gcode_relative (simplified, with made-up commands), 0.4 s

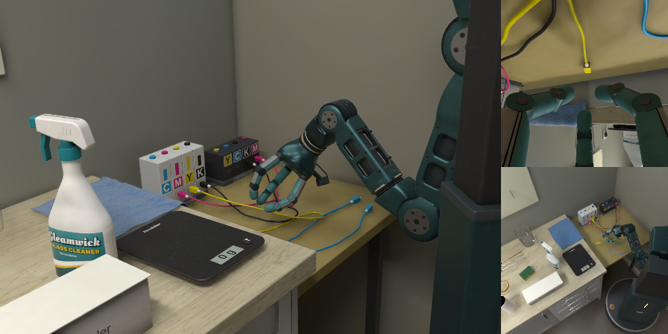R 301 349 81, -22 71 -67, -93 6 37, 28, tips 0 -22 152, 20 12 153, -19 11 153. Base. Camera -862 482 607, 93 -9 -36, -11 -99 -3

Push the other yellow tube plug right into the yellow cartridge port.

G91 G1 X-3.8 Y0.3 Z-8.0 A0.2 B0.1 C0.2 S28.4
